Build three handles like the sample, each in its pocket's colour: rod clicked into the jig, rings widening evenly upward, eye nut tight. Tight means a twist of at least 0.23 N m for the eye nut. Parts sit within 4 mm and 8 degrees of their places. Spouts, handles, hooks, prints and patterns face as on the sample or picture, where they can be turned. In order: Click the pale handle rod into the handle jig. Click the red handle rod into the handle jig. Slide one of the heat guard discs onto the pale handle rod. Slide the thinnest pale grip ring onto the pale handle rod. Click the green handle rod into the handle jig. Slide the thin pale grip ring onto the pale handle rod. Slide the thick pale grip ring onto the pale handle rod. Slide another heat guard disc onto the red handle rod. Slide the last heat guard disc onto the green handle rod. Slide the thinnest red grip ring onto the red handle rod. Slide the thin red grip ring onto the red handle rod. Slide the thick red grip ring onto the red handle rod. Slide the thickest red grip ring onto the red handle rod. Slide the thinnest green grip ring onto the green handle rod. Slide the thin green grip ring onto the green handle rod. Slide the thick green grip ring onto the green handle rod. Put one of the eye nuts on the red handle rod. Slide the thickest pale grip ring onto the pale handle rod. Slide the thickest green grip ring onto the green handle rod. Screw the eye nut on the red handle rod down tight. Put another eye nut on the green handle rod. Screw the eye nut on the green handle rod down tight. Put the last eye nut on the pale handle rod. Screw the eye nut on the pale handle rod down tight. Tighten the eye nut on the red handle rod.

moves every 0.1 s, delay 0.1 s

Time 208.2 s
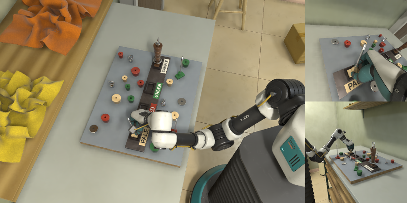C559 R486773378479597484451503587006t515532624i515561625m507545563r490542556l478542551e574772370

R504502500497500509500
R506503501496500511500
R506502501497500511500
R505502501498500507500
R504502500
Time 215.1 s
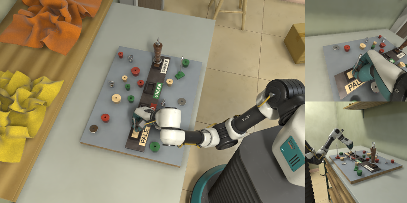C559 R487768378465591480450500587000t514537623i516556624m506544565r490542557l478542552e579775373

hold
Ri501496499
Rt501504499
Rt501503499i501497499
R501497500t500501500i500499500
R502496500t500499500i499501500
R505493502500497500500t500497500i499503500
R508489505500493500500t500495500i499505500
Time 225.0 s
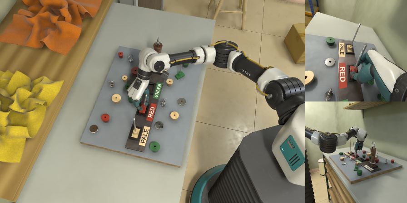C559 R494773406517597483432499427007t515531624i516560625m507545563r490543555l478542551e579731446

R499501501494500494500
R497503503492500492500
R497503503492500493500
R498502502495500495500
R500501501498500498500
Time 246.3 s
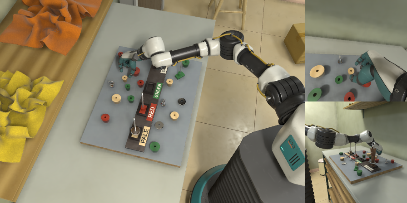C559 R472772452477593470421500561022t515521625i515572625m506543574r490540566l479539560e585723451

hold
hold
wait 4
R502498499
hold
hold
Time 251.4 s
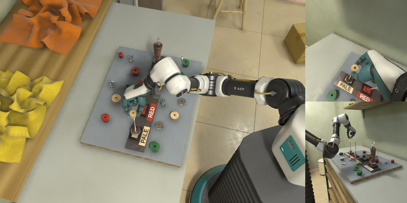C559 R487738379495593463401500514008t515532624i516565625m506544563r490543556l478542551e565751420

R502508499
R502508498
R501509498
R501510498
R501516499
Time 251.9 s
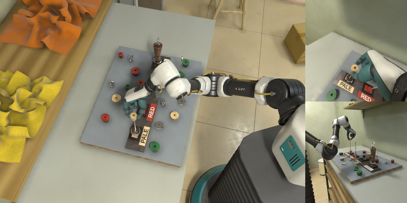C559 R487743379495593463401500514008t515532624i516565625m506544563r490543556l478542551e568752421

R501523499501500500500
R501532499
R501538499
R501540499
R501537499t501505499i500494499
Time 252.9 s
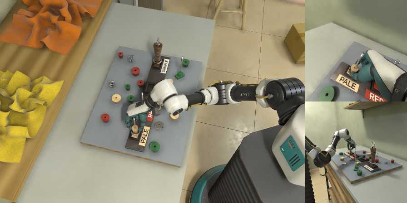C559 R487769379495593463401500514012t515529625i516568625m506544563r490543556l478542551e581764418

Ri499502500m500500506r500499503l500499503
Rm500500506r500498506l501498506
R501495502m500500506r500499504l501500503
R501491506i500499500m500500505l500500503
R501481508m500500503r500500502l500500502
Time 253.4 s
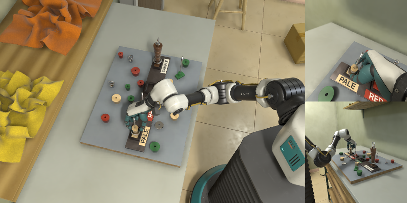C559 R487769379495593463401500514019t515523625i515571626m506543572r490541562l479540556e581763419

R499471507m500500502r500500502
R499458506r500500502
R500448505r500500502l500500501
R502442504
R504442504r500499501
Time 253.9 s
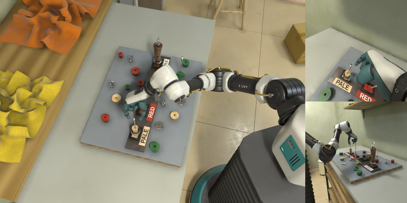C559 R487750383495593463401500514019t515523625i515571626m506543574r490541565l478540559e575752428

R505450503l501499501
R504462501
R502478499
R501490499
hold
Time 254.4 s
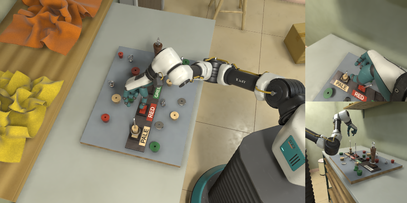C559 R488732384495593463401500514019t515523625i515571626m506543574r490540566l479539560e567741432

hold
hold
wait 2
R500498498
hold
hold
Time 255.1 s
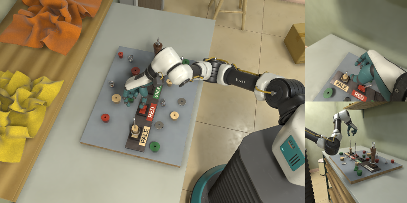C559 R488732385495593463401500514019t515523625i515571626m506543574r490540566l479539560e567741432

hold
B499503496
B496512484
R502498497 B493525467
B490538452
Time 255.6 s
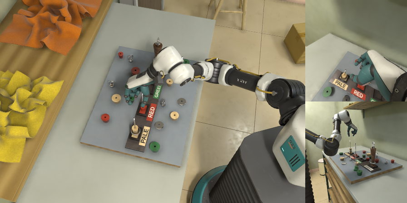C559 R491733387494593463402500517019t515523625i515571626m506543574r490540566l479539560e570741431

B488547441
R502496495500500500500 B487551434
B488552433
B488548438
B490539449
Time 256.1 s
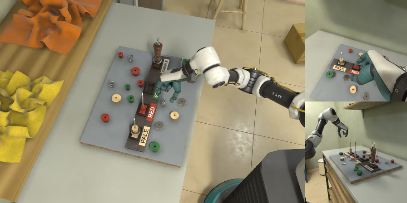C559 R520731393485593466408500539019t515523625i515571626m506543574r490540566l479539560e603741420

B493528462
R498501503 B496516479
hold
hold
hold
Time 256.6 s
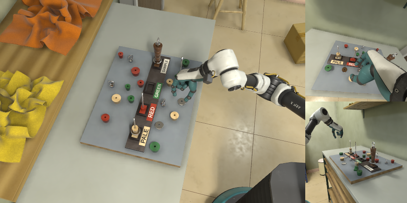C559 R531732395482593467412500548019t515523625i515571626m506543574r490540566l479539560e622740412

hold
hold
hold
hold
hold
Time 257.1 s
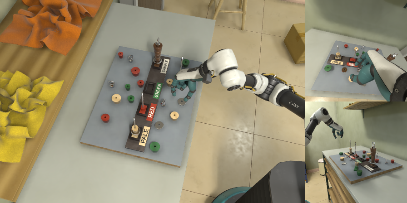C559 R531732395482593467412500548019t515523625i515571626m506543574r490540566l479539560e621741411

hold
R501502503500503500500t500499500i500501500
R503505507500507500500
R505511514500512501500
R505515520499516501500
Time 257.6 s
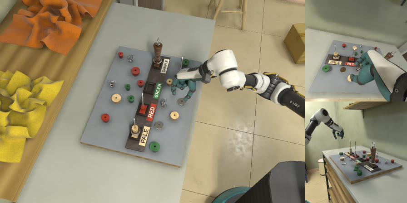C559 R531734397480593468415500553020t515522625i515572626m506543574r490540566l479539560e623741412

R506517524499518501500
R505517525500520500500
R506516524500520500500
R506517523500520500500
R508515524501519500500
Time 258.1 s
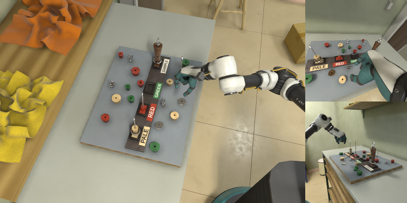C559 R533743410470592475437500578020t515522625i515572626m506543574r490540566l479539560e634738417

R510516525500520500500
R512515526500520500500
R513515526501520500500
R514515526501520500500
R515516526500520499500
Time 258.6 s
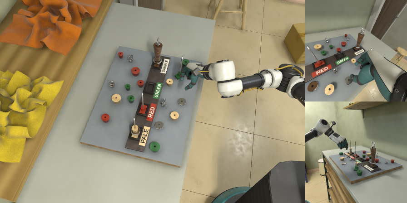C559 R538752424463592487467500594020t515522625i515572626m506543574r490540566l479539560e640735419

R515516529500520499500
R515516529500519500500
R515517530501520500500
R514515529501520500500
R511516527500520500500
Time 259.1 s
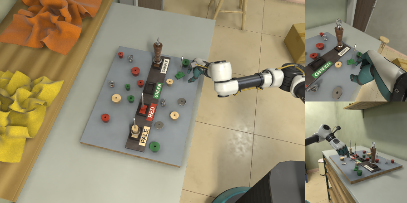C559 R546761440461592500501500600020t515522625i515572626m506543574r490540566l479539560e644735419

R508514525500519500500
R504513520501519501500
R502510514501518501500
R500506507501514501500
R499502502501509501500
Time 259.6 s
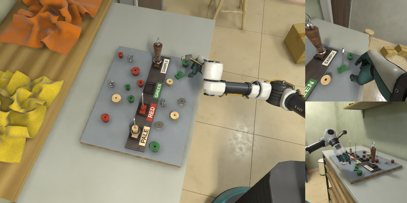C559 R549768452462592513533500594020t515522625i515572626m506543574r490540566l479539560e635749410

R500499500501505501500
hold
R501498499
hold
hold
hold
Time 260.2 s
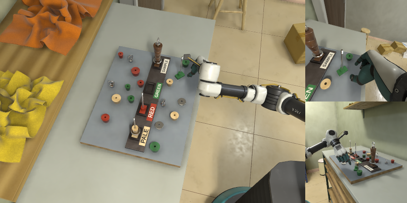C559 R548768452462591516539500592020t515522625i515572626m506543574r490540566l479539560e631753406

R493502502
R486507506
R481511507
R480513507
R482514506500500500500
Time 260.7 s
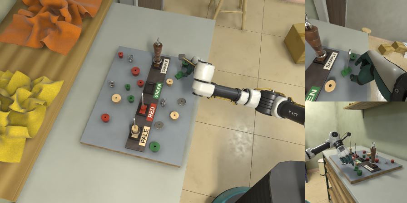C559 R543772455463591516539500592020t515522625i515572626m506543574r490540566l479539560e625756402

R487513504t500506500i500494500
R493510502
R497506501t500506500i500494500
Rt500505500i500494500
Rt500505500i500494500
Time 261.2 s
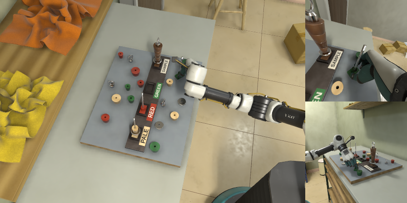C559 R537778457463591515539500592011t515529625i515565626m506543574r490540566l479539560e618758396

R501498499t500505500i500494500
Rt500503499i500496499
Rt501508497i502491497m500500498r500501498l500500498
Rt501514495i502486495m500500497r500500497
Rt501515495i502486495m500500497r500500497l501500497
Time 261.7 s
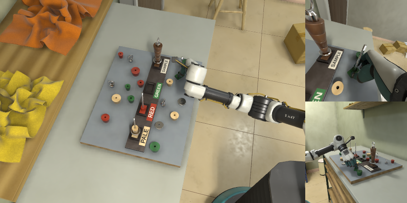C559 R537778457463591516539500592006t515531624i516561626m506544573r490540565l479539559e618758396

Rt501516495i502486495m500500497r500500497
Rm500500497r500500497l501501497
R502497499t502515496m500500497r500500497
Rm500500497r500500497l500500498
Rm500500497r500500497l500500498
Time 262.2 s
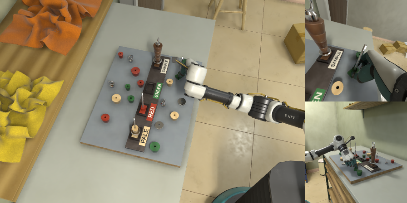C559 R537778457463591516539500592006t514532624i515561625m507544569r490540560l479540555e618758396

hold
Rt503515495m500500497r500501498l500501498
hold
R500494499500499500500
R500486499500498500500m500501498r499501499l500501499
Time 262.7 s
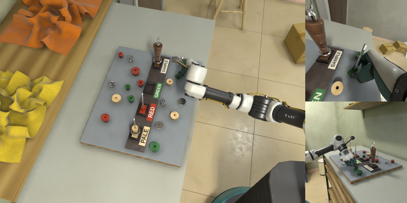C559 R537778457463591516539500592006t515532624i515561625m507544564r491541557l479540552e618758396

R496478497500494500500
R490474493500488500500
R484476489500483500500t502514496r500502499
R479483485500481500500
R474490482500481500500
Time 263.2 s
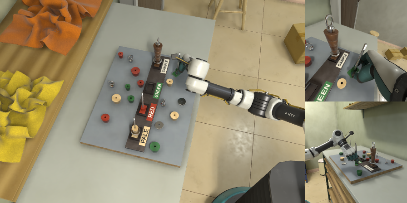C559 R532769454461592508521500598006t515532624i515561625m507545563r490542556l478541551e617755399

R471494480500481501500
R467496478500481501500
R462497477500480500500
R458498477500481500500
R456500479500481501500
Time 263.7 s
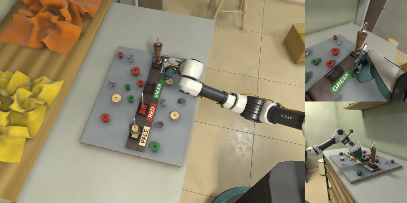C559 R515767443461592494487501599006t515532624i515561625m507545563r490543556l478541551e609755393

R463503483501485501500
R475506489501489501500
R488507494500494500500
hold
R501499499500499501500
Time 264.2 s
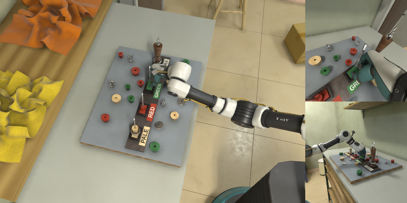C559 R501770437462592487468500595006t515532624i515561625m507545563r490543556l478541551e598752386

hold
hold
hold
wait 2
R500498499502504495500
R499499498504507490500
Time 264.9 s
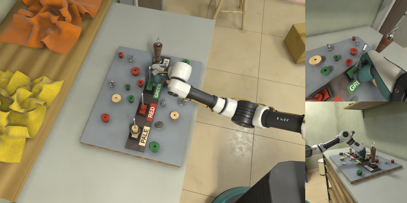C559 R501771437462592487467500595006t515532624i515561625m507545563r490543556l478541551e598752386

R497500496504506489500
R497501496504502490500
R499501498502500494500
R501501499
R501501499
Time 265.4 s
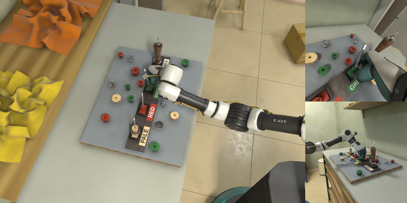C559 R501772436476597494473499596006t515532624i515561625m507545563r490543556l478541551e589748380

R500500498
R498498497
R497498497
R500499498499500504500
R504501499498500509500
